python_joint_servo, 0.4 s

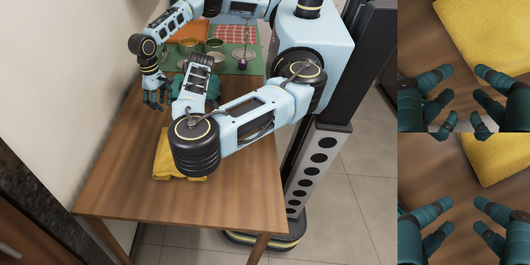R joints 100 -3 -111 61 120 -78 -10, 479 64 89, -16 6 -99, 37 93 0, 24, tips 18 -20 131, 19 20 131, -19 21 131, -19 -21 131. L joints 88 50 -94 136 70 -80 -24, 374 105 91, 26 -11 -96, 38 93 0, 25, tips 18 21 131, 19 -20 131, -19 -20 131, -19 20 131. Torso joints 644. Base. Camera 204 712 658, 14 -68 -72, -98 -19 -2
right.servo_j([1.750, -0.052, -1.946, 1.072, 2.093, -1.355, -0.180])
right.gripper.move(0.024)
right.move_thumb(0.018, -0.020, 0.131)
right.move_index(0.019, 0.020, 0.131)
right.move_middle(-0.019, 0.021, 0.131)
right.move_ring(-0.019, -0.021, 0.131)
left.servo_j([1.530, 0.876, -1.644, 2.379, 1.220, -1.396, -0.419])
left.gripper.move(0.025)
left.move_thumb(0.018, 0.021, 0.131)
left.move_index(0.019, -0.020, 0.131)
left.move_middle(-0.019, -0.020, 0.131)
left.move_ring(-0.019, 0.020, 0.131)
torso.move(0.644)
base.move(0.000, 0.000, 0.000)

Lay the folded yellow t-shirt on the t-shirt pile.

right.servo_j([1.748, -0.022, -1.936, 1.125, 2.080, -1.317, -0.204])
right.gripper.move(0.040)
right.move_thumb(0.018, -0.028, 0.131)
right.move_index(0.019, 0.028, 0.131)
right.move_middle(-0.019, 0.028, 0.131)
right.move_ring(-0.019, -0.028, 0.131)
left.servo_j([1.534, 0.819, -1.654, 2.378, 1.206, -1.455, -0.324])
left.gripper.move(0.040)
left.move_thumb(0.018, 0.028, 0.131)
left.move_index(0.019, -0.028, 0.131)
left.move_middle(-0.019, -0.028, 0.131)
left.move_ring(-0.019, 0.028, 0.131)
